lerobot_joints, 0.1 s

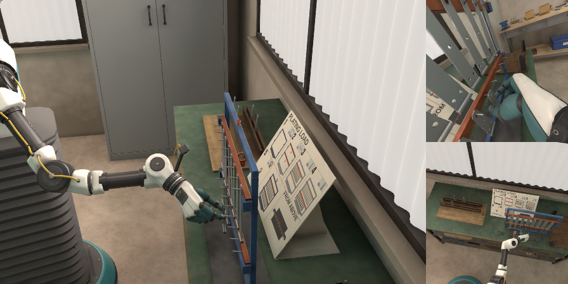R joints 24 40 65 -17 -50 132, 552 -682 912, 79 -25 -56, -29 -96 1, 10, tips 16 29 125, 15 64 125, 7 44 68, -10 41 60, -21 40 54. Torso joints 314. Base. Camera 188 -1567 1681, 32 81 -49, 92 -38 -3
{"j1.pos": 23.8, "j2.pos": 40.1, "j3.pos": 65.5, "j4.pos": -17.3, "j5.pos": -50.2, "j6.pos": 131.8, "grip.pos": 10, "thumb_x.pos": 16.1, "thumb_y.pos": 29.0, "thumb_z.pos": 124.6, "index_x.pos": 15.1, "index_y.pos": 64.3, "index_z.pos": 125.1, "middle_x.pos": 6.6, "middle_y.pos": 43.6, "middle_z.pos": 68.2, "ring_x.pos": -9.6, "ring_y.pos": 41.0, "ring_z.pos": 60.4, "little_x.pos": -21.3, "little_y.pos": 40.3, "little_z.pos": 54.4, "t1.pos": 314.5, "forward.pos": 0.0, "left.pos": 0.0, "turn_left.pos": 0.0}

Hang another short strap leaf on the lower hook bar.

{"j1.pos": 26.2, "j2.pos": 39.1, "j3.pos": 62.4, "j4.pos": -18.5, "j5.pos": -48.7, "j6.pos": 131.2, "grip.pos": 0, "thumb_x.pos": 15.1, "thumb_y.pos": 33.0, "thumb_z.pos": 123.6, "index_x.pos": 15.3, "index_y.pos": 59.7, "index_z.pos": 124.3, "middle_x.pos": 6.6, "middle_y.pos": 43.6, "middle_z.pos": 68.1, "ring_x.pos": -9.8, "ring_y.pos": 41.5, "ring_z.pos": 61.2, "little_x.pos": -21.0, "little_y.pos": 40.3, "little_z.pos": 54.2, "t1.pos": 314.5, "forward.pos": -0.1, "left.pos": -0.1, "turn_left.pos": 0.0}
